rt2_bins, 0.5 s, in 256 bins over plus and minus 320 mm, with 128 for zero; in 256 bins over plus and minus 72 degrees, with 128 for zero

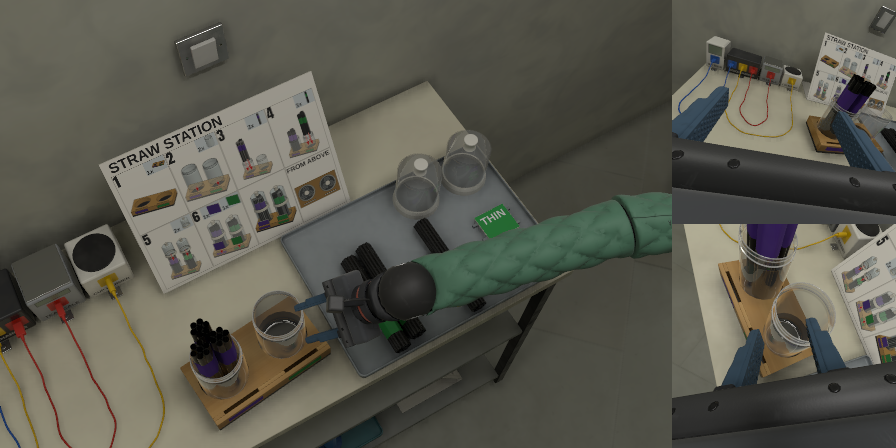R 807 1 179, 47 59 -66, 88 -24 41, 46. L 656 419 245, 97 -19 -12, -19 -98 8, 110. Base. Camera 379 234 1407, 39 -27 -88, -59 -81 -2

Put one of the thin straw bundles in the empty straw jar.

0 118 80 111 68 112 172 149 128 128 128 128 128 128 0 128 128 128
